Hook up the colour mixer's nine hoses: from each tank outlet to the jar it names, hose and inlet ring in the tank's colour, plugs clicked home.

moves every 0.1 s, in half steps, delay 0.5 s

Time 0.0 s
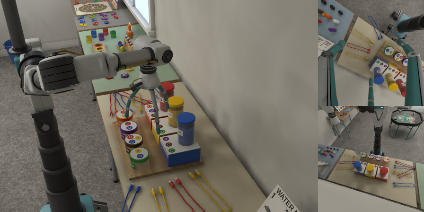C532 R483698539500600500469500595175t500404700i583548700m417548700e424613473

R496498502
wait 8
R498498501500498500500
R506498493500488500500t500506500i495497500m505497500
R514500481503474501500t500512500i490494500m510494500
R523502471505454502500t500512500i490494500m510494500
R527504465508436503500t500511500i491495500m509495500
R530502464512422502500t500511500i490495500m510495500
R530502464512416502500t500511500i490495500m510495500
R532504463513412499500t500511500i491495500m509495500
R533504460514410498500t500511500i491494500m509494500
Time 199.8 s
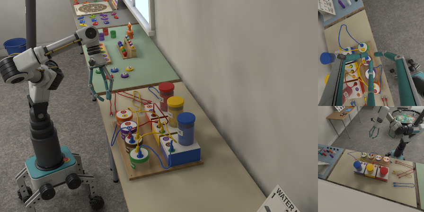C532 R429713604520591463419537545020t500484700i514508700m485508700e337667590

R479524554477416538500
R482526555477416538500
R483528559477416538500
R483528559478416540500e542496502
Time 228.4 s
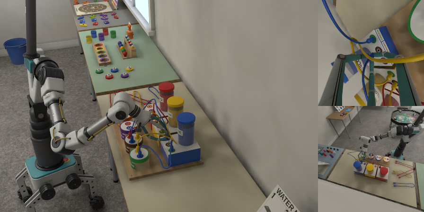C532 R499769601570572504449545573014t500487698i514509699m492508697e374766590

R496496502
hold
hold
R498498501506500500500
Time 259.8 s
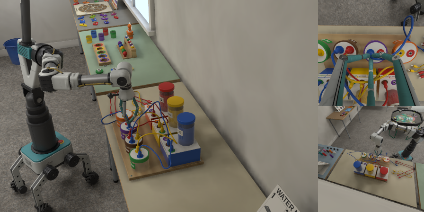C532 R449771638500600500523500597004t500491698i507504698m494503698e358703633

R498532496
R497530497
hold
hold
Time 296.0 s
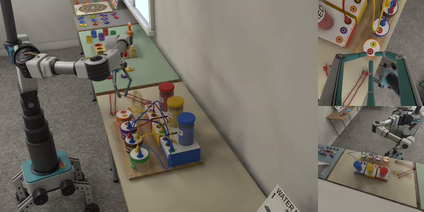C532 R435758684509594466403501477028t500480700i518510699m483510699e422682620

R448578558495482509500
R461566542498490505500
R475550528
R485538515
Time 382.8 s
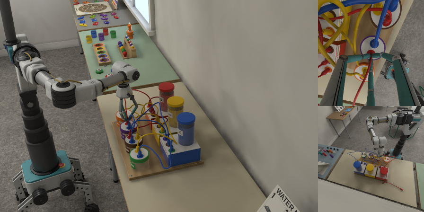C532 R446773647502600501400502493005t500491698i508504698m492503697e391691576

R499488503t500503500i495498499m505498500
R497480503t500498501i501501501m499501501
R497476503t500489501i509506501m490506501
R497472503t500495501i504502501m496503501
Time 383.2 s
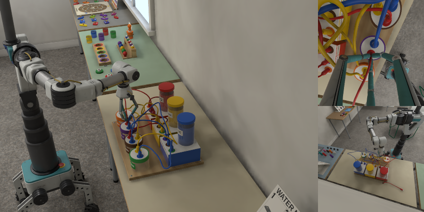C532 R446773647501600501400501493005t500491698i508504698m492504698e391691576

R496460502t500493500i507504500m493504500
R496444502t500492500i508504500m493505500
R497416503t500486500i513507500m488507500e499482498
R497392503t500488500i511507500m489506500e503478501
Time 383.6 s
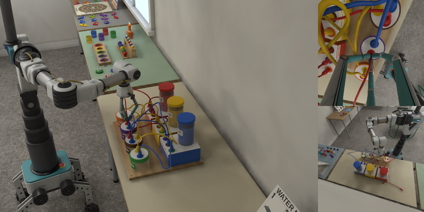C532 R446771647500600500400500493006t500491699i508505699m492504699e392691576

R497370503i507504500m493504500e507474506
R496358502t500497500e506474510
R498352501e513468516
R500352504t500503500i497499500m503499500
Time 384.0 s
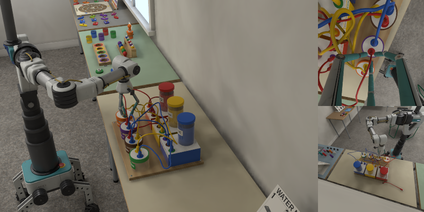C532 R446764647501600500400501493029t500479699i518510699m482511699e392690576

R515368520502490499500t500509500i492496500m508496500
R532390541504478498500t500502499i497498499m503498499
R558424567509456496500t500509498i489493497m511493497
R577454587514440492500t500503500i497498500m502498500
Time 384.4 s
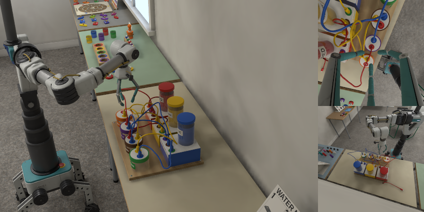C532 R446742648501600501400501493050t500469699i527515700m473516699e392686577

R592478600517432489500t500503501m502499501e554478566
R594488606516432487500t500498501
R594490606515436483500t500508498i489494497m511494497
R595492608514438481500t500502500i499500500m501499500
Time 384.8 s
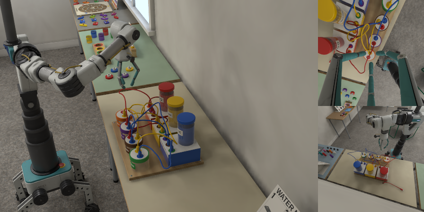C532 R450721651501600502401501485038t500474699i522513699m478513699e397680582

R596492605514438481500t500506499i493496498m507496498
R596492605513436479500t500497501i506503502m495503502
R589496599512438478500t500498501i504502501
R579496591512442478500
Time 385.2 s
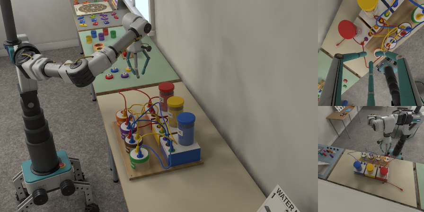C532 R465717669503599513414509449031t500478699i518511699m481511699e407675595

R566496574509454481500
R553496560506466484500
R538496545504478490500
R525496533503488492500
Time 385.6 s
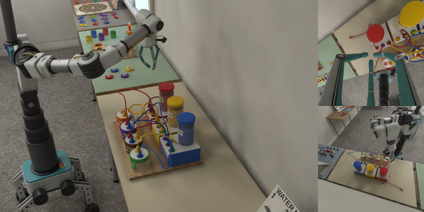C532 R483715688507597522440522423022t500482699i515508698m486508698e416673610

R513496521502494495500
hold
R500496504
hold
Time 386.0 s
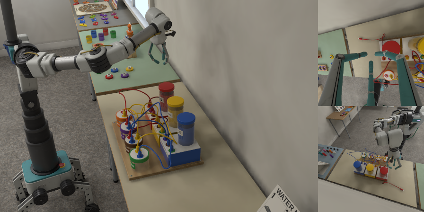C532 R495715701509595529465531411028t500480700i518510699m483510699e422674624

hold
hold
hold
hold
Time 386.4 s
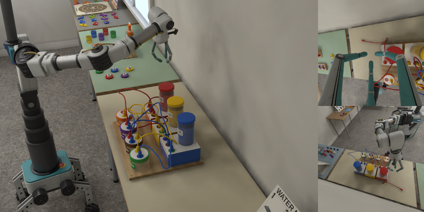C532 R498715704510595531469533411028t500480700i518510699m483510699e423674629

R496498500
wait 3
B501501500
B504507501
B511519503
B519533506
B526544508
B529549509
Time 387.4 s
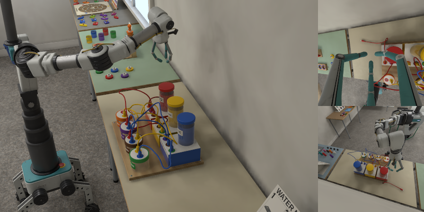C532 R498715704510595531469533411028t500480700i518510699m483510699e423674629

B529549509
B526544508
B521535506
B514522504
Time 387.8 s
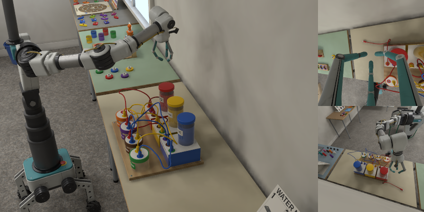C532 R499715712510594532470533411028t500480700i518510699m483510699e425674638

B506508502
hold
hold
hold
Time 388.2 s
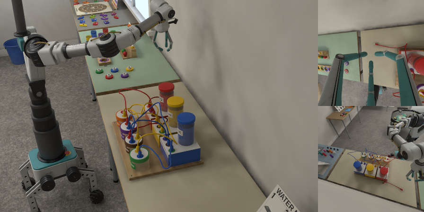C532 R499715745509595531473532409028t500480700i518510699m483510699e428673666

hold
hold
hold
hold
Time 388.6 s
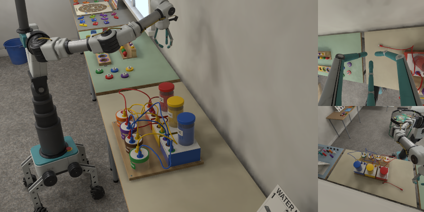C532 R500715752509595531473532409028t500480700i518510699m483510699e429674672

hold
hold
hold
R496518502
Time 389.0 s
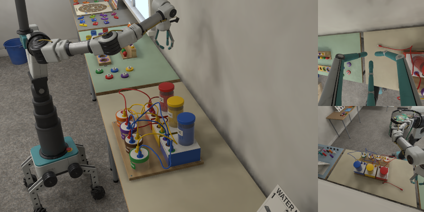C532 R500715750509594532473533409028t500480700i518510699m483510699e429674672

R496540502
R496572502
R496594502
R496612502
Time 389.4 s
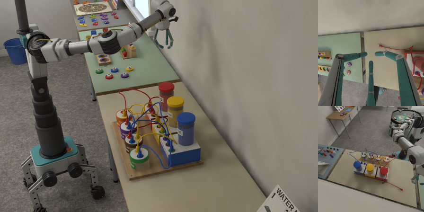C532 R500715751509595531473533409028t500480700i518510699m483510699e429674673

R494624502
R494630502
R496632502
R496630502
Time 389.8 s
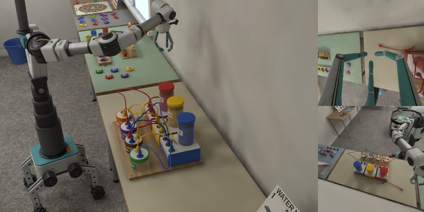C532 R500721751509595531473533409028t500480700i518510699m483510699e429677671

R496630502
R494630502
R494630502
R496622502
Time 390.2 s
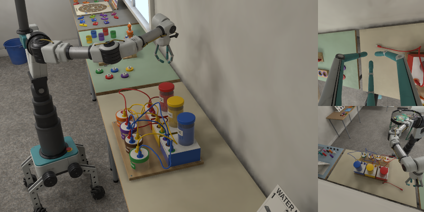C532 R500742752509595531473532409028t500480700i518510699m483510699e429686667

R496612502499498498500e496548510
R496592502e500538515
R496574502
R496552502
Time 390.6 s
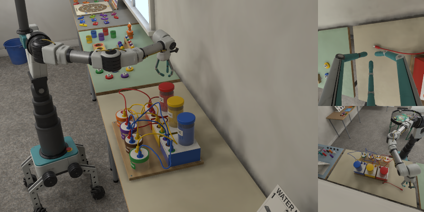C532 R500765752509595531473532409028t500480700i518510699m483510699e429697666

R496536502
R496520502502500499500
R496510502
hold
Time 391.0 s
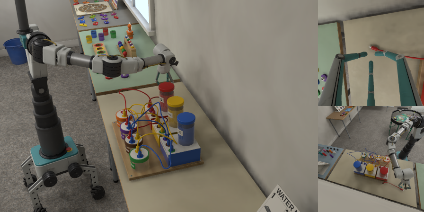C532 R500785752509595531474532409028t500480700i518510699m483510699e429705668

hold
hold
hold
hold
